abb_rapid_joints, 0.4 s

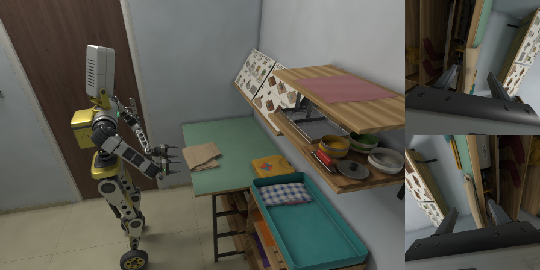R joints 42 14 -118 84 -39 -92 34, 421 -49 807, 99 0 -17, -17 0 -99, 71. L joints 24 33 -90 90 -60 -72 28, 435 136 803, 98 0 -17, 17 0 98, 71. Torso joints 483. Base. Camera 287 -1299 1826, 20 82 -53, 96 -27 -5
T_ROB_R: MoveAbsJ [42.4,14.5,-118.0,84.3,-39.3,-92.2,34.2], vmax, fine, tool0;
T_ROB_R: g_MoveTo 71.3;
T_ROB_L: MoveAbsJ [24.4,32.8,-90.0,89.6,-60.2,-71.8,28.5], vmax, fine, tool0;
T_ROB_L: g_MoveTo 71.4;
Set_torso [482.8];
Set_base [0.0,0.0,0.0];

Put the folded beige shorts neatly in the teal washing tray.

T_ROB_R: MoveAbsJ [39.8,11.9,-118.9,76.3,-43.1,-92.1,38.3], vmax, fine, tool0;
T_ROB_L: MoveAbsJ [23.7,29.4,-90.7,81.3,-65.8,-72.6,34.6], vmax, fine, tool0;
Set_base [0.2,0.0,0.0];
